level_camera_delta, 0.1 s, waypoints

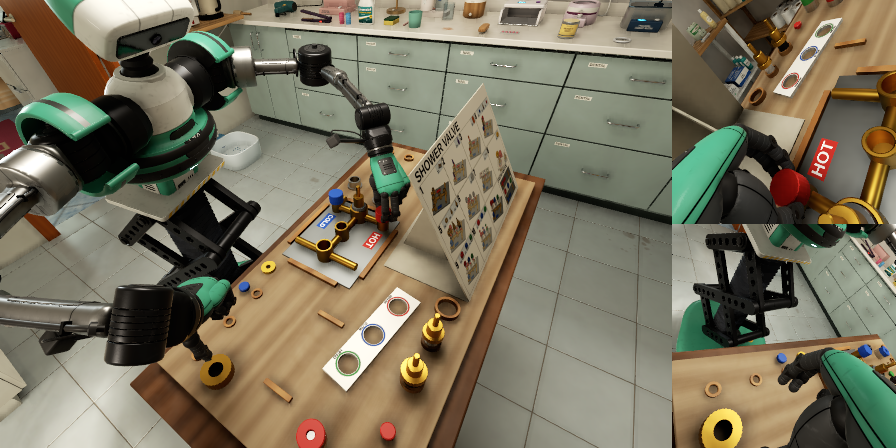R -243 462 257, 0 100 -1, -16 1 99, 66, tips 15 6 124, 24 87 126, 6 87 125, -10 40 66, -22 39 59. L 70 531 587, -1 100 1, -31 -1 95, 28, tips 16 -25 124, 23 -69 125, 5 -68 125, -10 -41 57, -22 -41 51. Base. Camera 604, -6 69 72, 100 8 0

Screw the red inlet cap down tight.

R500499500500501500499t500500500i500500500m500500500r500500500l500500499 L499499500499543500486t501475492i499511497m501513495r500498499l501501501 B500500500
